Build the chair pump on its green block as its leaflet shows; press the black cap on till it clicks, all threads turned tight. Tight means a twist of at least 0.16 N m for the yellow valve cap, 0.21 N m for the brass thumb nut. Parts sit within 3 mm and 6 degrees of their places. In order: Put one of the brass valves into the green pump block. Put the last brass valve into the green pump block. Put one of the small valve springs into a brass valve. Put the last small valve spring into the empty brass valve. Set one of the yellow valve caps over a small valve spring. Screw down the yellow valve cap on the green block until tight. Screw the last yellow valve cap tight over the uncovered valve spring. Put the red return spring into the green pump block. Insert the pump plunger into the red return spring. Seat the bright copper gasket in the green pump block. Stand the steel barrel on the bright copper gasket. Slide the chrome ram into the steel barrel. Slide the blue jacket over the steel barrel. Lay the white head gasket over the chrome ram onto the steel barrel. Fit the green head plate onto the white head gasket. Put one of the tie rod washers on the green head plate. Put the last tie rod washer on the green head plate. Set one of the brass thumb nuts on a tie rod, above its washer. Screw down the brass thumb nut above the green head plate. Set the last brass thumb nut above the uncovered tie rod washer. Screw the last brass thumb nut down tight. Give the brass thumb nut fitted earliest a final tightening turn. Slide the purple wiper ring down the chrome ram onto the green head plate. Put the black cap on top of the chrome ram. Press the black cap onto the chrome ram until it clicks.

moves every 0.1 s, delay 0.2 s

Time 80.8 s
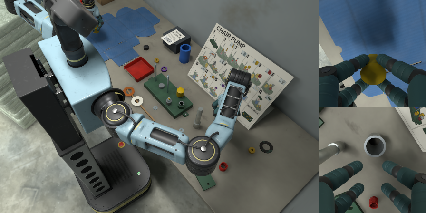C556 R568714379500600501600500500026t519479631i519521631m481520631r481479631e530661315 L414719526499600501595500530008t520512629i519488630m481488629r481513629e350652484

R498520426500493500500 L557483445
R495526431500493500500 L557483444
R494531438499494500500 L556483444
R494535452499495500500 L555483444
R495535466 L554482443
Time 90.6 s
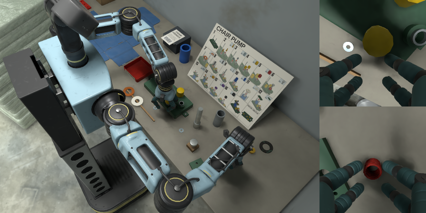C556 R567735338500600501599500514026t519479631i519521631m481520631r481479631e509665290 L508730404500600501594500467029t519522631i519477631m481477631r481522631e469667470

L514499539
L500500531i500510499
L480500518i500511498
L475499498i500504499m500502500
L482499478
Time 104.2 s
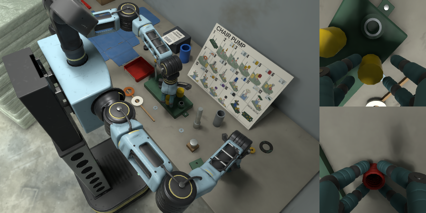C556 R567742337500600500599500515009t519489631i519514631m481515631r481488632e511664291 L512730414500600501475500403036t518529632i519477631m481465632r481523631e467665475

R498497501m500492497 L498498503m500504499
R496490502 L498491502t500499500m500505499
R492481503 L498481502t500506500i500494500m500498499r500507500
R478472510500501500500 L498463501t500514500i500486500m500487499r500514500
R462467517 L499447501m500484499
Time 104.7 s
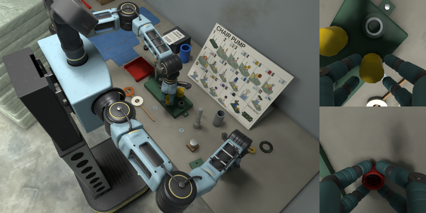C556 R567740338500600500599500515004t519492630i519512630m481513630r481489631e510664291 L512728415500600501475501403031t518524631i519476631m481473631r481524631e466664475

R447467525500502500500t499504498i500493497m500491497r500509496 L499437502m500483499
R439471531500502500500t499505498i500491497m500490496r500510496 L499434504m500486499
R436475537500502500500t499506497i500490496m500488495r500512495 L500442510m500496500
R437477542500502501500 L503453517m500504501
R442478548500502501500 L509470534m500506501
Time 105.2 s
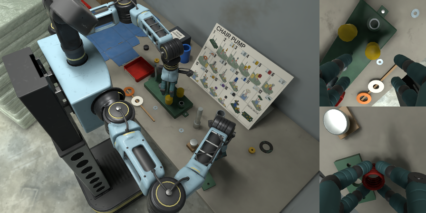C556 R547727348501600500599499513003t519492630i519511630m481513630r481489630e503662286 L512705416500600500475500403057t518537631i519464631m481456630r481536631e465653476

R448477554500502501500r500511495 L514486551
R458477562500502501500 L518501564m500503500
R467477568500502501500 L519511570
R477478572500502501500 L519517571
R486480575501502501500 L518519570
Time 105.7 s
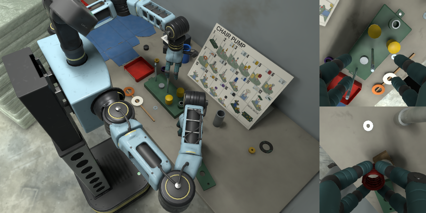C556 R529719368501600499599499510002t519493629i519511630m481513630r481489630e511662292 L517698432500600500475500403057t518537631i519463631m481462631r481536631e461651482

R493484576501502501500 L518520570
R499489575501502500500e537486577 L518520570e493507510
R501499568501502500500e526487569 L518521570e494511508
R503511557e517493557 L519520570
R502524537e510506537 L518520568
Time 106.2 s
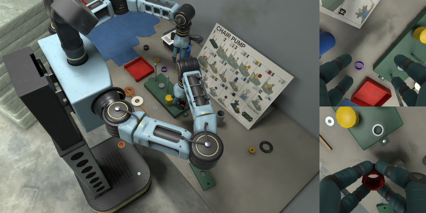C556 R525713398500600499600500508002t519493629i519511630m481513630r481489630e533662320 L526707461499600500475499403057t518537631i519463631m481463631r481536631e456656491

R501534520e504512520 L517520564
R500534507501501499500 L515520555
R499527502 L512519544
R499516500 L508518529
Rt500504499i500493497m500491497r500509496 L504516517
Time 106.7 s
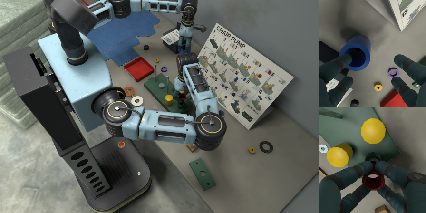C556 R527723410500600499600500506002t519493629i519511630m481513630r481489630e537663335 L533715488499600499476499403057t518537631i519463631m481463631r481536631e456660490

Rt500502499i500495497m500493497r500507497 L501511507
hold
Ri500494498
hold
hold
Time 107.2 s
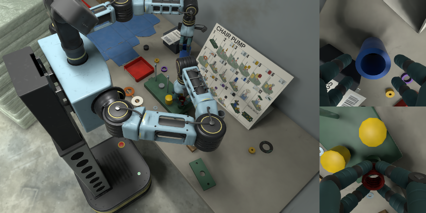C556 R527726410500600500600500506003t519492630i519511630m481513630r481489630e537664335 L535720494500600500476500403057t518537631i519463631m481463631r481536631e459663488

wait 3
L498499499
hold
hold
L499499499
hold
hold
R498501501
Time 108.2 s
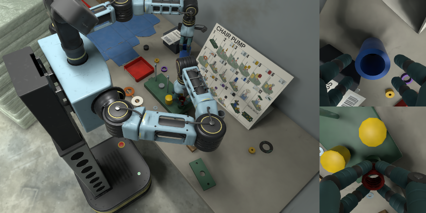C556 R527726410500600500600500506003t519492630i519511630m481513630r481489630e537664335 L535720494500600500476500403057t518537631i519463631m481463631r481536631e459663488

hold
R498502501
R499503500
R499504500
R499504500
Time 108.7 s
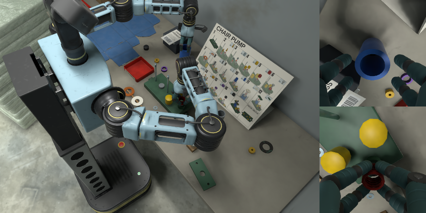C556 R526727411500600500600500506003t519492630i519511630m481513630r481489630e537665336 L535720494500600500476500403057t518537631i519463631m481463631r481536631e459663488

R499505500
R499505500
R499504500
hold
hold
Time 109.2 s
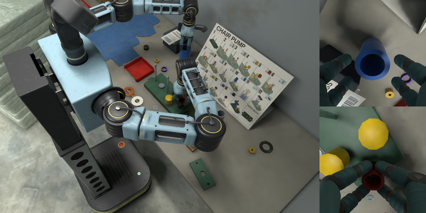C556 R526729411501600500600500506003t519492630i519511630m481513630r481489630e537666336 L536720494500600500476500403057t518537631i519463631m481463631r481536631e459663488

hold
Ri500495498
Rt499499500i500498499m500496499r500504498
Rt499493501i500504500m500502500r500497500
Rt499489502i500508501m500506501r500492501
Rt500489501i500509501m500507501r500491501
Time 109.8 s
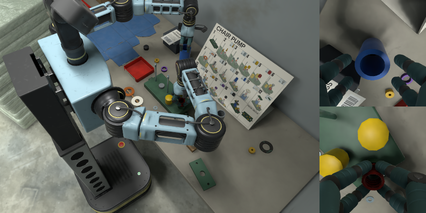C556 R526729411500600500600500506004t519491630i519511630m481513630r481488631e537666336 L536720494500600500476500403057t518537631i519463631m481463631r481536631e459663488

Rt500492501i500507501m500507501
Rt500497500i500503500m500503500r500496500
Ri500501500r500499500
R499498500t500501500
R499491500
R498481498t500498500i500503500m500503500r500498500
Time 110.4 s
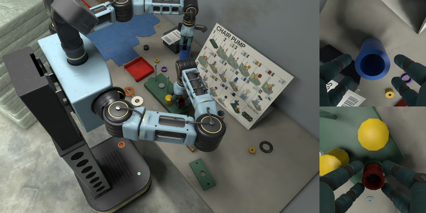C556 R526729411500600500600500506024t519479631i519520631m481520631r481480631e537666336 L535720494500600500476500403057t518537631i519463631m481463631r481536631e459663488

R495472489500499500500
R492467478500498500500m500502500
R488470460500496500500
R487475444500494500500
R491483432500493500500
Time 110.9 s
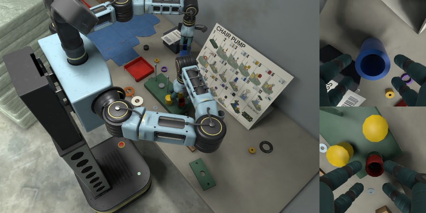C556 R525722408501600500600499507028t519478631i519522631m481522631r481478631e537663333 L536720494500600500476500403057t518537631i519463631m481463631r481536631e459663488

R499488427499493501500
R513495428499493501500
R525501432499493501500
R533513440499493501500
R535523450499493500500
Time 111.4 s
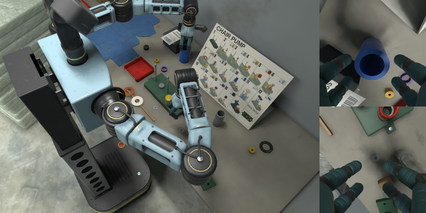C556 R524715383501600501599499515029t519477631i519523631m481522631r481478631e525662306 L535720494500600500476500403057t518537631i519463631m481463631r481536631e459663487

R528532464499494500500
R519535476
R510531487499497499500
R504524494
R501514498499499499500
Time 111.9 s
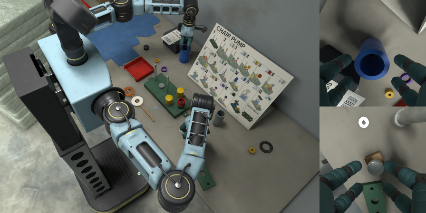C556 R536724363499600501597500524029t519477631i519523631m481522631r481478631e511663291 L536720494500600500476500403057t518537631i519463631m481463631r481536631e459663487

R499507499
hold
hold
hold
R499505501
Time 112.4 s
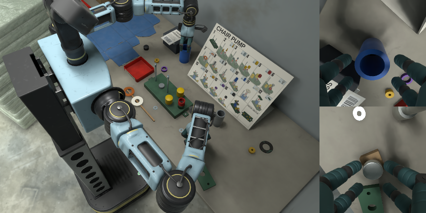C556 R538730362500600500597500526029t519477631i519523631m481522631r481478631e510663291 L536720494500600500476500403057t518537631i519463631m481463631r481536631e459663487

R499510501t500504500i500496500m500496500r500504500
R499515501t500504499i500495499m500495499r500506498
R498515501t500504500i500496500m500496500r500504500
R498510500t500504499i500495499m500495499r500506499
Rt500499500i500501500m500501500r500499500
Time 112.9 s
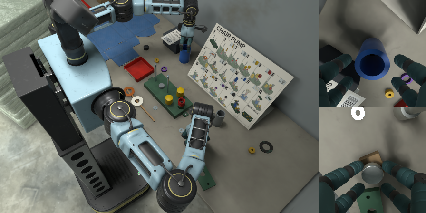C556 R538734362500600500597500526023t519481631i519520631m481519631r481481631e511664292 L536720494500600500476500403057t518537631i519463631m481463631r481536631e459663487

Rt500500501i500500501m500500501r500499500
Rt500504501i500497501m500497501r500504501
Rt500505500r500504500
Rt500506499i500495500m500495500
Rt500506500i500494500m500494500r500505500
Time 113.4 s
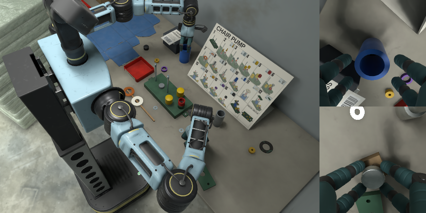C556 R538736362500600500597500526017t519484632i519517631m481517631r481484631e511664292 L535720494500600500476500403057t518537631i519463631m481463631r481536631e459663487

Rt500501500i500499500m500499500r500505500
Rt500503499i500495498m500495498r500504499
Rt500506496i500489495m500488495r500510495
Rt500510495i500483492m500482492r500515493
R499498501r500515493
